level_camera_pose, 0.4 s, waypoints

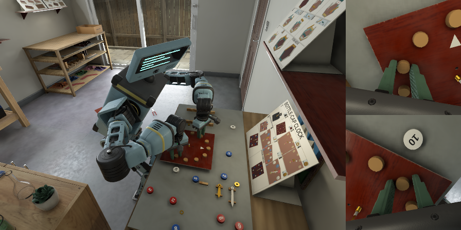R -2 707 625, -1 100 -1, -90 -1 -43, 32. L 145 704 776, 0 100 1, -70 1 -72, 24. Base. Camera 1606, -1 59 81, 100 3 0
R500677406499600499410499457032 L536676444500600501430501428024 B500500500

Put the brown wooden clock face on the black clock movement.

R500677406499600499410498457032 L536676444500600501430501428046
